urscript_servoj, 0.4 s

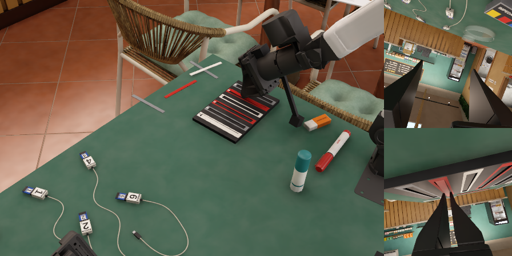R joints -6 -8 149 -11 88 1, 402 -327 21, 76 -4 -65, 8 100 3, 7. L joints -11 -40 151 7 71 -1, 354 303 129, 89 -16 -43, 11 98 -14, 75. Camera 53 431 701, 40 -60 -69, -83 -55 0
servoj([-0.0964, -0.1314, 2.5987, -0.1928, 1.5404, 0.0161]) # right
rq_move(230) # right
servoj([-0.2001, -0.7027, 2.6346, 0.1140, 1.2331, -0.0152]) # left
rq_move(0) # left

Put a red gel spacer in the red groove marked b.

servoj([-0.0938, -0.1336, 2.6024, -0.1953, 1.5482, 0.0142]) # right
rq_move(179) # right
